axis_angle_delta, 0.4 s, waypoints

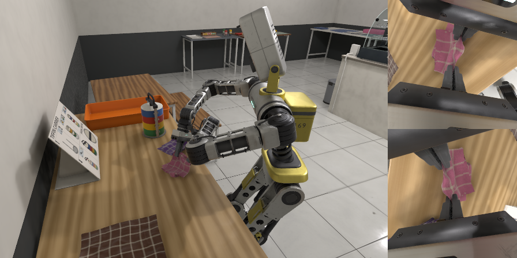R 450 -45 53, 21 44 -87, 52 70 48, 3. L 385 2 55, 49 22 -84, -53 -70 -49, 3. Base. Camera 312 986 760, 5 -88 -48, -100 -5 0

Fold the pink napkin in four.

right position: -1.6 -2.1 -2.0; rotation: 0.79 -0.61 0.00 7.7; gripper: 0.5
left position: -1.5 -2.0 -2.1; rotation: 0.82 -0.57 0.01 7.4; gripper: 0.6
base: 0.0 0.0 0.0
